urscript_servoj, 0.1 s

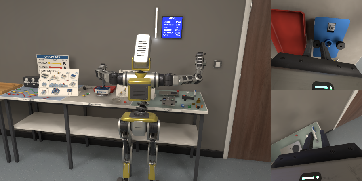R joints 78 62 -31 66 -127 87 8, 553 -587 1184, 65 -24 -72, -34 -94 0, 24. L joints 87 42 -82 39 -96 93 -107, 569 447 963, 0 0 -100, -97 23 0, 25. Torso joints 415. Base. Camera -1668 -116 1591, 95 9 -29, 9 -100 1
servoj([1.3698, 1.0871, -0.5459, 1.1601, -2.2194, 1.5139, 0.1317]) # right
rq_move(199) # right
servoj([1.5265, 0.7357, -1.4314, 0.6730, -1.6793, 1.6156, -1.8730]) # left
rq_move(196) # left
set_torso([0.415])
set_base([0.000, 0.000, 0.0000])

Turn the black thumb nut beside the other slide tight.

servoj([1.3703, 1.0862, -0.5464, 1.1587, -2.2201, 1.5136, 0.1312]) # right
servoj([1.5275, 0.7314, -1.4330, 0.6670, -1.6792, 1.6144, -1.9461]) # left
rq_move(255) # left
set_base([0.000, 0.000, -0.0001])
